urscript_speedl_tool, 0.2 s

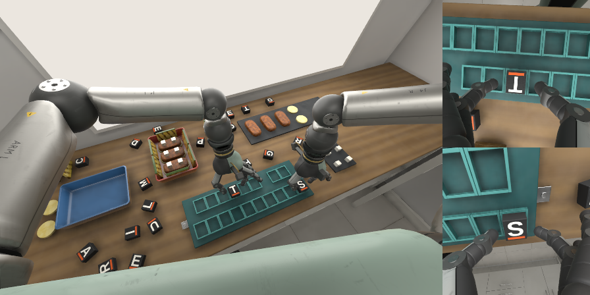R 293 591 267, 13 98 -13, 92 -7 38, 50, tips 0 -35 144, 23 90 139, 0 33 146, -23 90 138. L 41 571 249, 22 92 -32, -92 8 -38, 52, tips 0 36 145, 23 -91 138, 0 -34 147, -23 -91 138. Base. Camera 639, 0 81 59, 100 0 0

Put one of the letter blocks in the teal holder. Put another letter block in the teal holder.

speedl(in_tool([-0.012, 0.017, -0.080, 0.01, -0.03, 0.26]), a=5) # right
rq_move(139) # right
set_thumb([0.000, 0.000, 0.000]) # right
set_index([0.000, 0.023, -0.019]) # right
set_middle([0.000, 0.000, 0.000]) # right
set_ring([0.000, 0.020, -0.012]) # right
speedl(in_tool([0.005, 0.075, -0.173, -0.06, -0.02, 0.17]), a=5) # left
rq_move(121) # left
set_thumb([0.000, 0.008, 0.000]) # left
set_index([0.000, -0.023, -0.021]) # left
set_middle([0.000, -0.012, 0.000]) # left
set_ring([0.000, -0.023, -0.021]) # left
set_base([0.000, 0.000, 0.00])
